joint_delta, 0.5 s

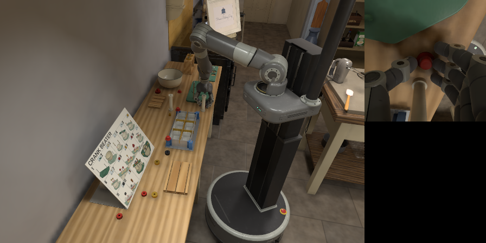R joints 41 70 -41 104 61 46 61, 183 -485 25, -3 1 -100, -94 34 4, 25, tips 0 -26 176, 30 22 178, 0 22 178, -30 22 178. Torso joints 930. Base. Camera 847 910 1036, -27 -75 -61, -94 33 1

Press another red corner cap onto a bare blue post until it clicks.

R499503499499498500504476t500523492i500487496m500485495r500487496 B500500500
